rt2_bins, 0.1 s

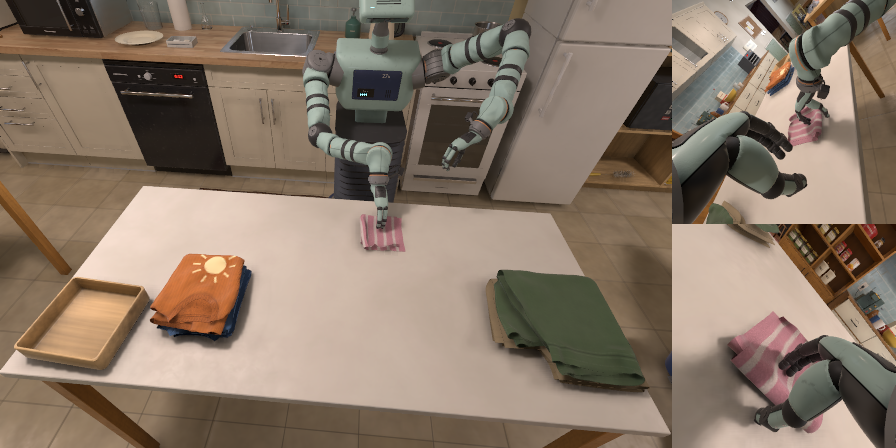R 664 6 834, 5 0 -100, 100 2 5, 52, tips 13 7 104, 18 71 105, 3 73 106. L 573 216 993, 11 -14 -98, -58 80 -18, 29, tips 12 -19 104, 18 -61 105, 3 -61 105. Base. Camera 1496 -134 1610, -72 0 -70, -3 100 2

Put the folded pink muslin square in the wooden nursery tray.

0 129 128 128 128 128 128 120 128 129 128 128 128 128 128 128 128 128 128 128 128 128 128 163 128 128 128 128 128 128 128 128 128 128 128 128
